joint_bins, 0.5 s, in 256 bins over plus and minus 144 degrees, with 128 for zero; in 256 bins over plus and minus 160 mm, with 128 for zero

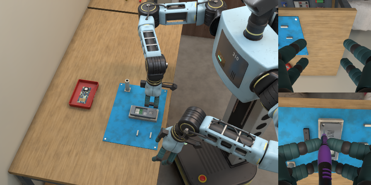R joints 85 26 -86 107 -95 92 -163, 412 -35 88, 2 0 -100, 45 89 1, 3, tips 18 -10 107, 19 9 108, -19 5 109, -19 -5 109. L joints 124 67 -116 118 97 -70 -70, 479 233 178, 31 -17 -94, 49 87 0, 58, tips 19 37 131, 19 -36 131, -19 -37 131, -19 36 131. Torso joints 653. Base. Camera 707 680 1135, -19 -59 -79, -95 31 0

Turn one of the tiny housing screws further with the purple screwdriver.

127 128 128 128 127 127 128 0 128 128 128 128 128 128 128 128 128 128 128 128 128 128 128 128 128 128 128 132 128 128 128 128 128 128 128 128 128 128 128 128 128 128 128 128
